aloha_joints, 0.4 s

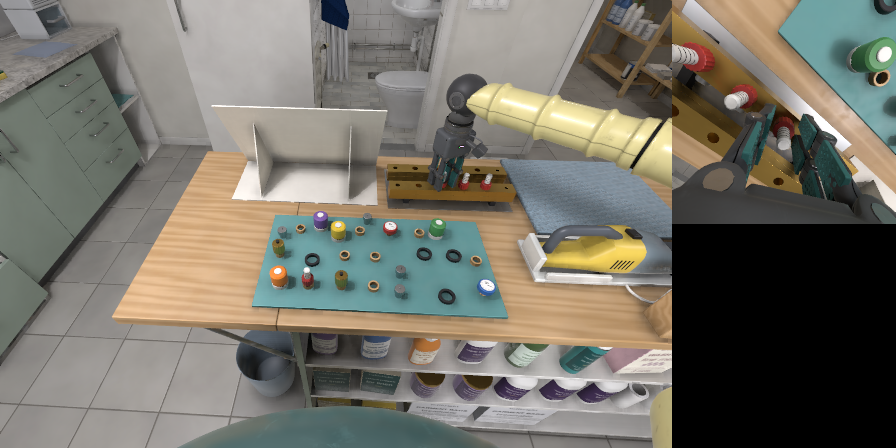R joints 94 50 83 91 -88 -86 20, 819 -320 81, 0 0 -100, -34 94 0, 33. Torso joints 657. Base. Camera 131 -4 626, 70 -3 -72, -4 -100 0
[1.638, 0.880, 1.450, 1.582, -1.527, -1.504, 0.349, 0.30, 0.657, 0.000, 0.000, 0.000]

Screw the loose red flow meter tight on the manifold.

[1.632, 0.879, 1.458, 1.581, -1.533, -1.510, -0.464, 0.30, 0.656, 0.000, 0.000, 0.000]
